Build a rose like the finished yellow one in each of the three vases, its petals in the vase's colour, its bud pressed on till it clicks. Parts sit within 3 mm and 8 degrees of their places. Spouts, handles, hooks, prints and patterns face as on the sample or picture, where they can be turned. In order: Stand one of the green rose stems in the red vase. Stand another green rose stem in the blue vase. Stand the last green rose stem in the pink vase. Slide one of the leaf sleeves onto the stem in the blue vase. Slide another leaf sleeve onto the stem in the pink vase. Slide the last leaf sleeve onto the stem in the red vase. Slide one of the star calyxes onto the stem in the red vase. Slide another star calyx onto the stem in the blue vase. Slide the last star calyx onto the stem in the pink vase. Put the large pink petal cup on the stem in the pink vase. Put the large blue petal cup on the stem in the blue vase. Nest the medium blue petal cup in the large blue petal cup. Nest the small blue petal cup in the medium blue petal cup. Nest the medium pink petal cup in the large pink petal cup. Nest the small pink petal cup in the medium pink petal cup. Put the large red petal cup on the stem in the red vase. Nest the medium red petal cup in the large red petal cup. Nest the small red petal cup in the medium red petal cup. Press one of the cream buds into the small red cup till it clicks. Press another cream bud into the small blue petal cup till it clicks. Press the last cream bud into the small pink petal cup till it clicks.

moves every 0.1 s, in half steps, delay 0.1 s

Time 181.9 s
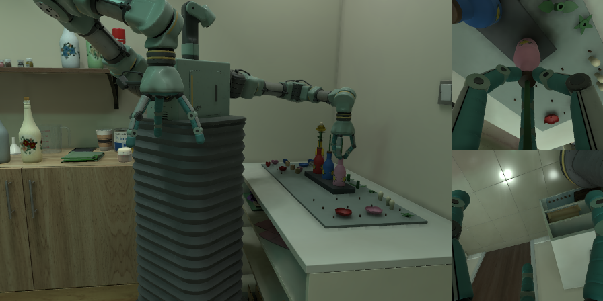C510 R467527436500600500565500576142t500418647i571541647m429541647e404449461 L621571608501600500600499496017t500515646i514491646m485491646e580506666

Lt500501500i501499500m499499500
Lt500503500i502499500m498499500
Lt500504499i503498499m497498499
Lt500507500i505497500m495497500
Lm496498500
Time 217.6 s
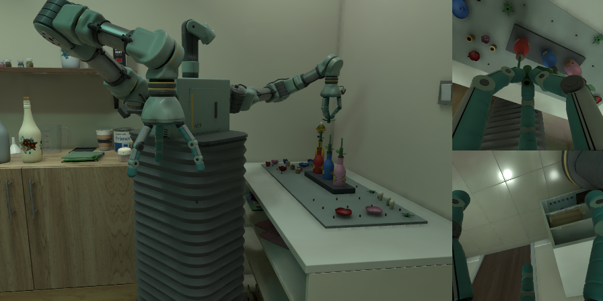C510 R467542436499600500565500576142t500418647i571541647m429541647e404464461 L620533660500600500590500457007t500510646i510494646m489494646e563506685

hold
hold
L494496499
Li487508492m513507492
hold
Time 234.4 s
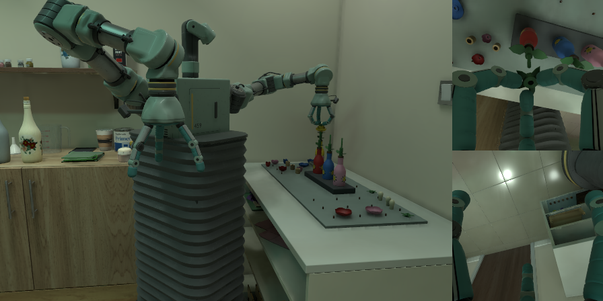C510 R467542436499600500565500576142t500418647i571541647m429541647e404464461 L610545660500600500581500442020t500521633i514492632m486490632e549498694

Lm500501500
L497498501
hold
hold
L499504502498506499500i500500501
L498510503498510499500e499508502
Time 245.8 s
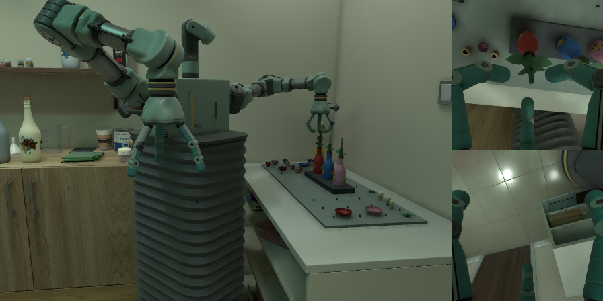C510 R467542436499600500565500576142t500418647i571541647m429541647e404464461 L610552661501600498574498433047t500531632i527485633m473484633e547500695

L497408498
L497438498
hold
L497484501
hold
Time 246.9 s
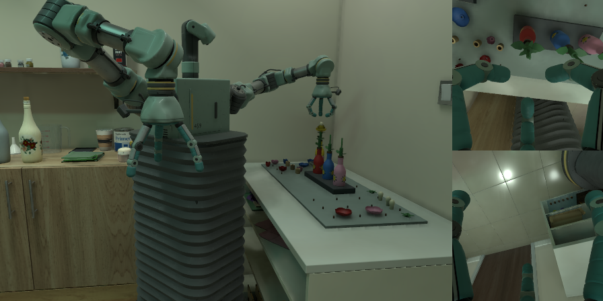C510 R466542436499600500565501576142t500418647i571541647m429541647e403464461 L611535659500600499574499432047t500531632i527485633m473484633e551495690

B535474440
B538471435
L499496493503500499500 B536472438
B529477449
B520485466
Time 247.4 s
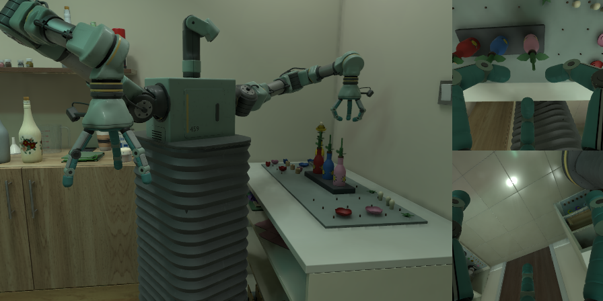C510 R441543415499600501579500562142t500418647i571541647m429541647e384465454 L627535606499600500559500419047t500531632i527485633m473484633e575495651

B508494485
hold
hold
hold
hold
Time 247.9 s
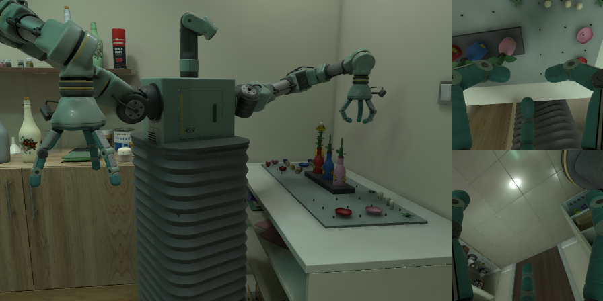C510 R432542414500600500582500557142t500418647i571541647m429541647e378464454 L629535593500600500554499416047t500532632i527485633m473484633e579494638

hold
hold
hold
hold
hold
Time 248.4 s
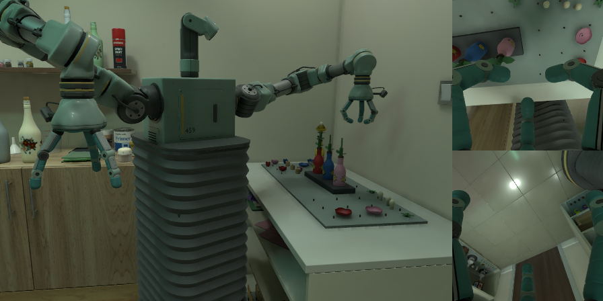C510 R433543412499600500582500557142t500418647i571541647m429541647e378464453 L630535591500600500554500416047t500532632i527485633m473484633e580495638

hold
hold
hold
E503500
E520499
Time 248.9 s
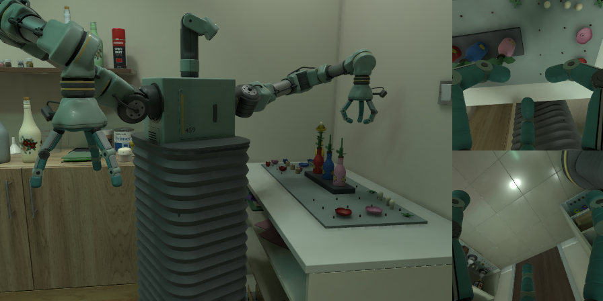C510 R433542412499600500582500557142t500418647i571541647m429541647e378464453 L630535591500600500554500416047t500532632i527485633m473484633e580495638

E544496
E563495
E561494
hold
hold
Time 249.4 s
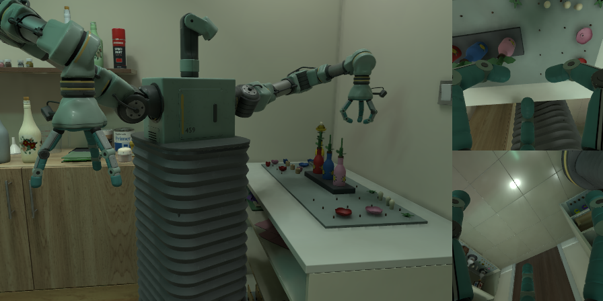C510 R433542413499600500582500557142t500418647i571541647m429541647e378464453 L630535592500600500554500416047t500532632i527485633m473484633e580494638

hold
hold
hold
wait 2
L506502506
L515512511
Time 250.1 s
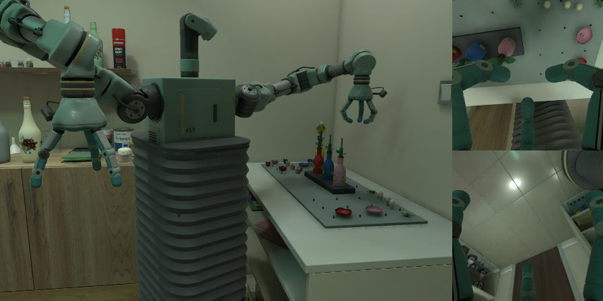C510 R433542412499600500582500557142t500418647i571541647m429541647e378464453 L630535591500600500554500416047t500532632i527485633m473484633e580495638

L526534515500504500500
L536558518500508500500
L545584521500518500500
L551604524500524500500
L554616526500530500500
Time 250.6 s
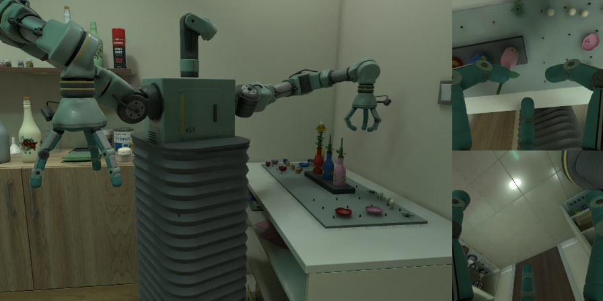C510 R433542412500600500582500557142t500418647i571541647m429541647e378464453 L636545595500600500550500413047t500532632i527485633m473484633e581497637

L553620528501532498500
L551622527499532497500
L548626525499532497500
L543628522499532497500
L538628519501532498500
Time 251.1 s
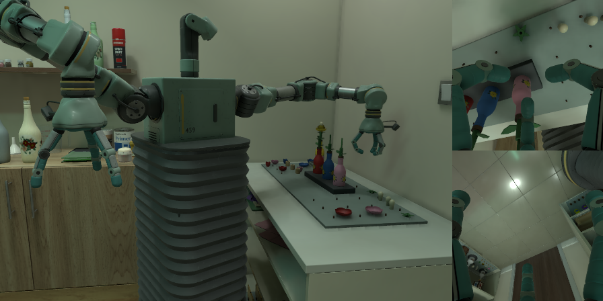C510 R433542413500600500582500557142t500418647i571541647m429541647e378464453 L647570599500600500529500404047t500532632i527485633m473484633e585503634

L530626517501528498500
L524618514501524498500
L513598510
L506570506
L501540503
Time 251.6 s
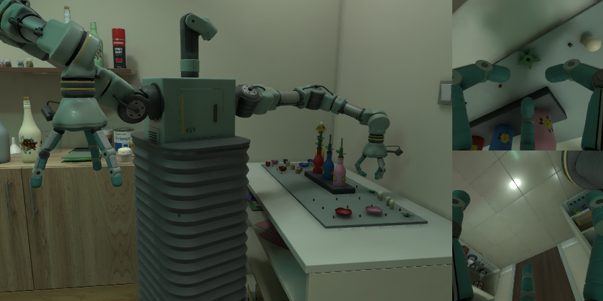C510 R433542413499600500582500557142t500418647i571541647m429541647e378464453 L653595602500600500513500401047t500532632i527485633m473484633e591511627

hold
hold
L497498501500500500500
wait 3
L497508501
L497518501
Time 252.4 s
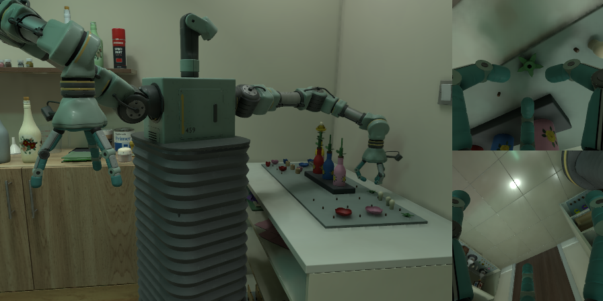C510 R433542413499600500582500557142t500418647i571541647m429541647e378464453 L653598603500600500512500401047t500532632i527485633m473484633e592513626

L497532501
L500538500
L500538500
L498534499
L497528501
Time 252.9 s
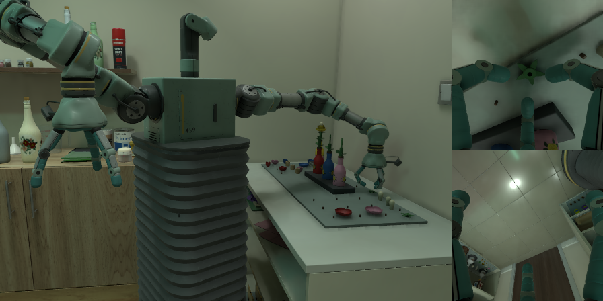C510 R433542413499600500582500557142t500418647i571541647m429541647e378464453 L653605602500600500512500401047t500532632i527485633m473484633e593515624

L497522501
L497514501
hold
hold
hold
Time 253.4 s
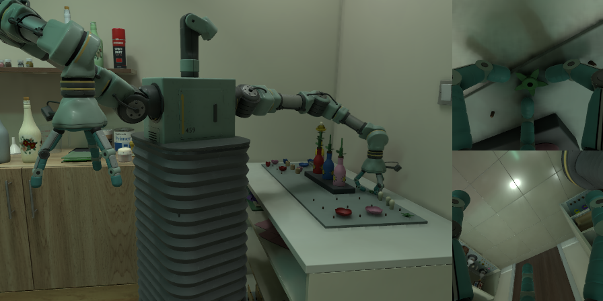C510 R433542413499600500582500557142t500418647i571541647m429541647e378464453 L653610602500600500512500401047t500532632i527485633m473484633e594517622

hold
Lt500493500i493504500m507504500
Lt500489500i490506500m510506500
Li490505500
Lt500496500i495502500
Lt500503500i499500500m501500500
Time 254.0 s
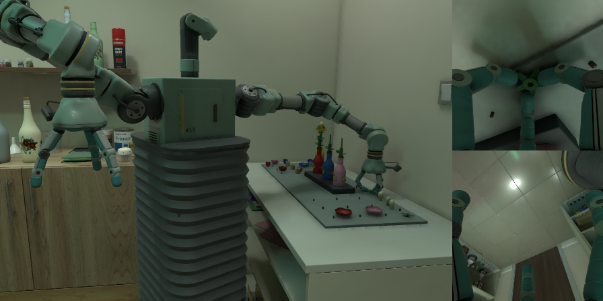C510 R433542413499600500582500557142t500418647i571541647m429541647e378464453 L653610602500600500512500401027t500522633i518489633m482489633e594518622

Lt500500499i498502498m503502498
Lt500497498i494504496m506504496
Lt500493496i491506494m510506494
Lt500496498i495503497m505503497
Lt500498500i499501500m501501500
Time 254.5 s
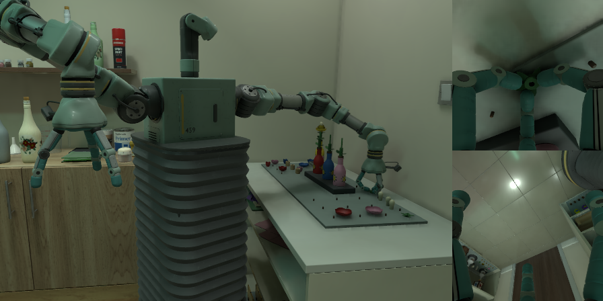C510 R433542413499600500582500557142t500418647i571541647m429541647e378464453 L653609602500600500512500401018t500521631i513492630m488492630e594517622

hold
hold
hold
hold
L499490502
L497476501
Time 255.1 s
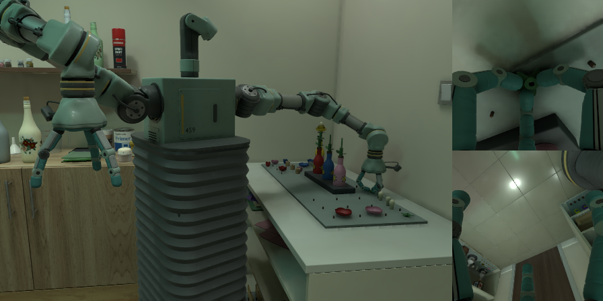C510 R433542412499600500582500557142t500418647i571541647m429541647e378464453 L653609602500600500512500401018t500521631i512491630m488492630e594517622

L496454502
L493430505500498500500m499501500
L487408511500490500500t500499500i501501501m498501501
L478390518500482500500i502500501m498500501e470456545
L467380525500472500500t500501500m498500501e460454553
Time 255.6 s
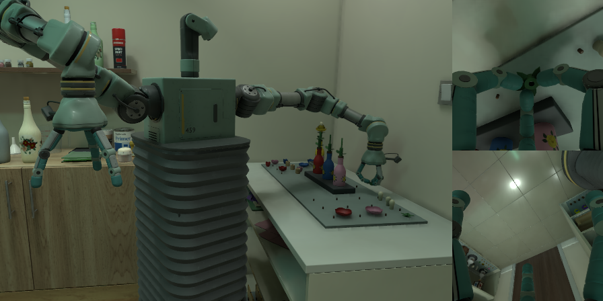C510 R433542413499600500582500557142t500418647i571541647m429541647e378464453 L652599603500600500515500401018t500521632i512491631m488492631e592513626

L459374532500466500500i502500501m498500501
L450376540500464500500i502500501m498500501
L442380545500462500500t500498500i500501500m500501500
L436386551500462500500t500497500i498501500m502501500
L430390555499462502500t500496499i497502499m503502499
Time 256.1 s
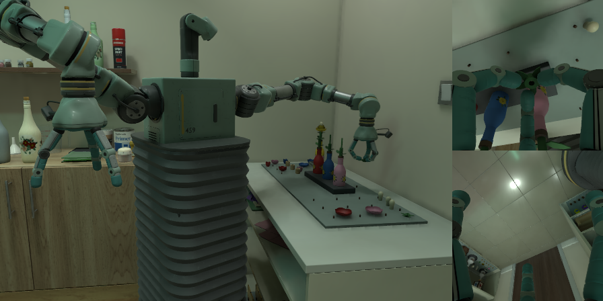C510 R433542413499600500582500557142t500418647i571541647m429541647e378464453 L644575610500600500537500407021t500521632i514491632m486492632e582502638

L426394557499462502500t500497499i498502499m502502499e424446553
L424398561499462502500t500498499i500501499m500501499
L421402563500462500500t500499499i501501500m499501500
L419406567500464500500
L417412566500466500500t500499500
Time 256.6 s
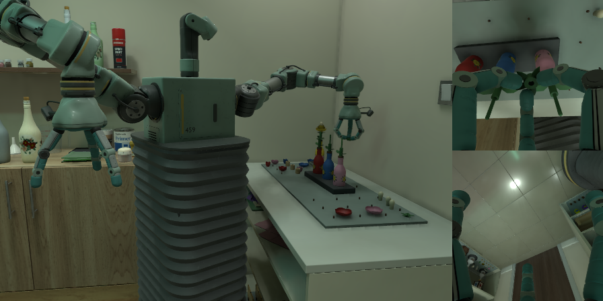C510 R433542413499600500582500557142t500418647i571541647m429541647e378464453 L629554622500600500560500420019t500521632i513491631m487491631e566491648

L417424566499472502500i501500501m499500501e410460534
L428450558499480502500t500499500
L446484543
L466506527i501500500m499500500
hold
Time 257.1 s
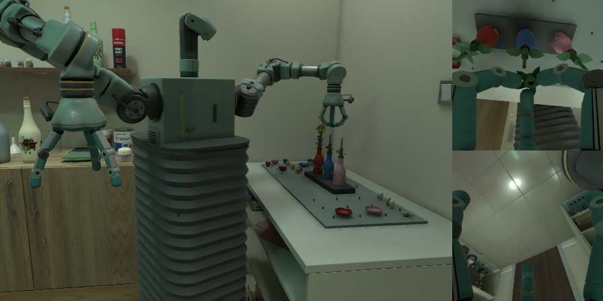C510 R432542413500600500582500557142t500418647i571541647m429541647e378464453 L615543634500600500572500431019t500521633i513491632m487491632e549483655

L494506506
hold
hold
hold
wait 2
L501512503
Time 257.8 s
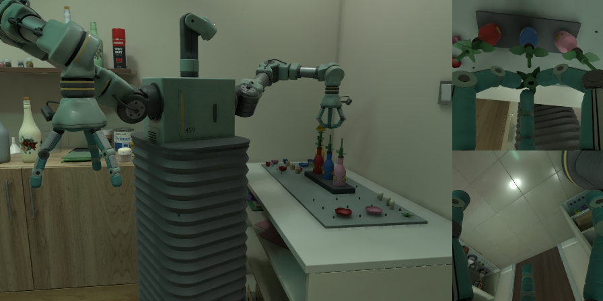C510 R432542412499600500582500557142t500418647i571541647m429541647e378464453 L614545635500600500572500431020t500521633i514491632m486491632e547484656

L501526503499500497500
L501536503498500496500
L501536503
L499530502
L499530502
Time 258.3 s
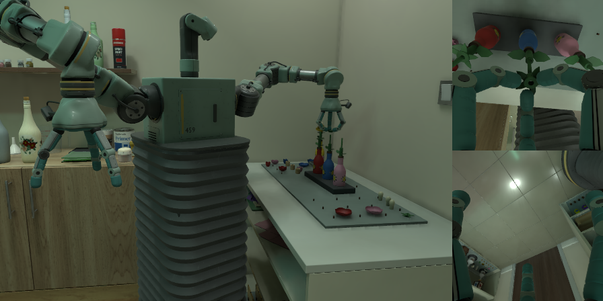C510 R433542412499600500582500557142t500418647i571541647m429541647e378464453 L615550635501600499572498431020t500521633i514491632m486491632e547487657

L497538501
L497548501
L497548501
L499542502
L499526502e502520504
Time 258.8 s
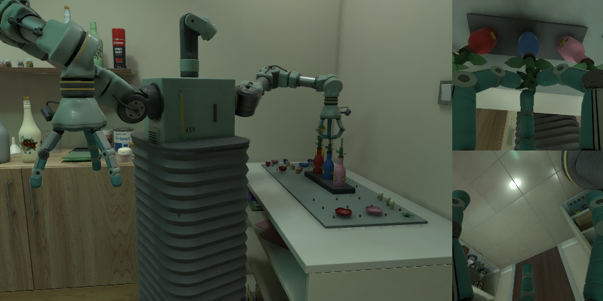C510 R433542412500600500582500557142t500418647i571541647m429541647e378464453 L615558635501600499572498431020t500521633i514491632m486491632e548491658

hold
hold
hold
hold
Lt500501500i502500500m498500500
L497498501t500505500i506497501m494497501
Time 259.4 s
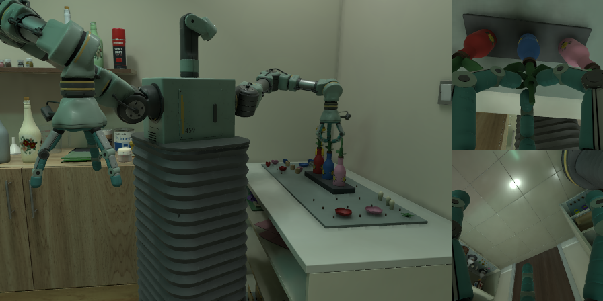C510 R433542412499600500582500557142t500418647i571541647m429541647e379465453 L615562635501600499572498431020t500521633i514491632m486491632e548493659

Lt500509501i511494500m489494500
Lt500509500i511494500m489494500
hold
hold
Lm498499500
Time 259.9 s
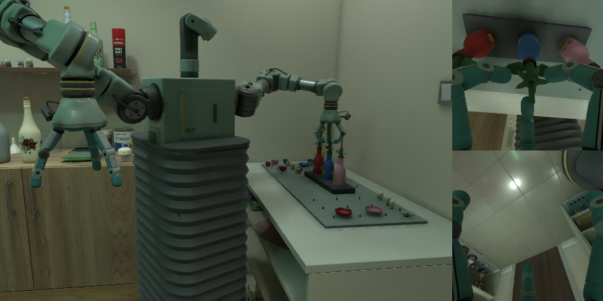C510 R433542412499600500582500557142t500418647i571541647m429541647e379465453 L615562635501600499572498431045t500531633i526485632m474485632e548493659

hold
L497488501
L497474501
L500454496
L506434485500498500500
L515428462500494500500
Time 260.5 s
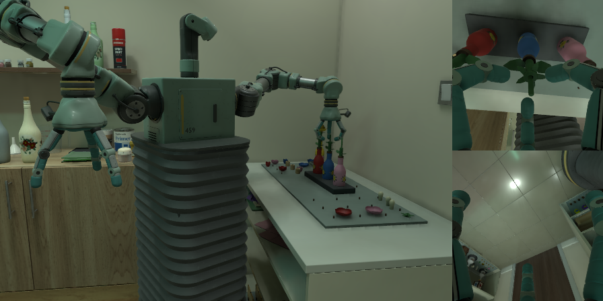C510 R433542413499600500582500557142t500418647i571541647m429541647e379465453 L615558635501600499572498431047t500531633i527484633m473484633e548492658

L528430431500486500500e545476473
L537448402500478500500e568490465
L545472383499470502500e585508459
L548494375499464502500e594518452
L550510375499462502500e596530449
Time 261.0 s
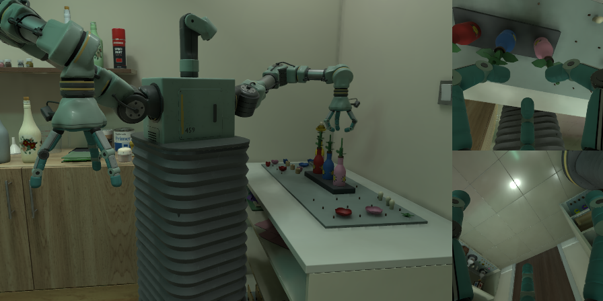C510 R433542412499600500582500557142t500418647i571541647m429541647e379464453 L621547618501600499580499441047t500531633i527484633m473484633e557487653

L549520374500460500500e601538440
L549528376500460500500e598548436
L548534375500460500500
L548540378500460500500
L547542377500460500500
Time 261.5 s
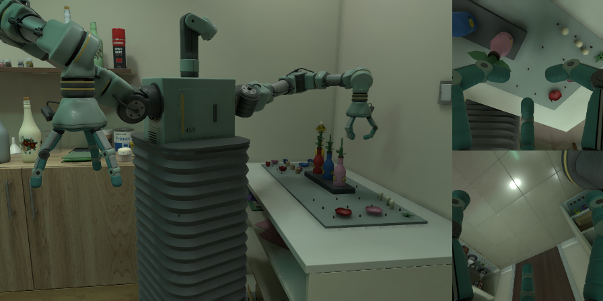C510 R433542412499600500582500557142t500418647i571541647m429541647e378464453 L632552593500600499594499465047t500531633i527484633m473484633e577495641

L547546380500460500500
L546548379498460499500
L546552382498460499500
L545556383500460500500
L545558385500460500500
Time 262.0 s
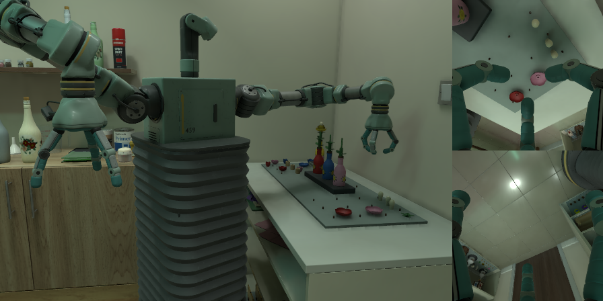C510 R433542412499600500582500557142t500418647i571541647m429541647e378464453 L642562569500600499600500492047t500531633i527484633m473484633e594510623

L544564387500460500500
L542570390501460498500
L539578395501462498500e527556384
L536588403501464498500e520548387
L532594415500470500500e511538400
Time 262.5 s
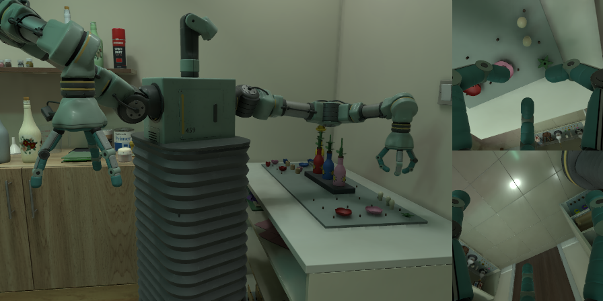C510 R433542412499600500582500557142t500418647i571541647m429541647e378464453 L651577547500600500598500520047t500531633i527484633m473484633e603527600

L525602431500478500500e505542411
L518594453501486498500
L509578473
L502554488
L499528497
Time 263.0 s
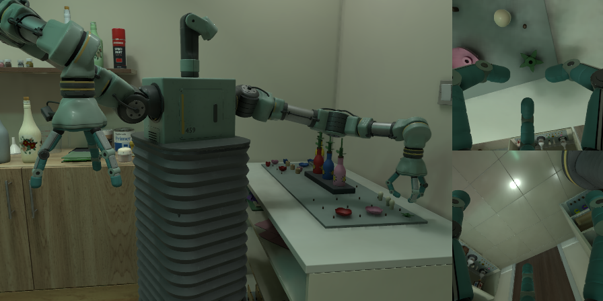C510 R433542412499600500582500557142t500418647i571541647m429541647e378464453 L656596535499600501595500532047t500531633i527484633m473484633e604535583

L499510502498500499500
hold
hold
L497496501
L497498501
L497508501
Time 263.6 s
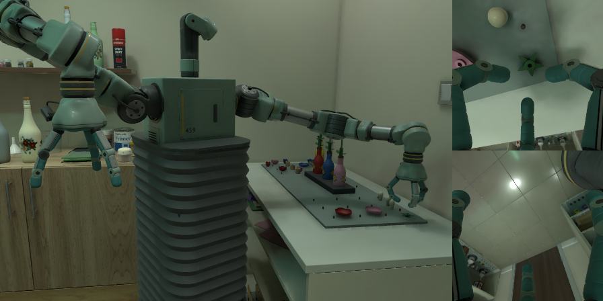C510 R433542412500600500582500557142t500418647i571541647m429541647e378464453 L656598534500600500595500532047t500531633i527484633m473484633e604537582

L498520503
L498532503
L498538503
L497538501
L497534501500498500500
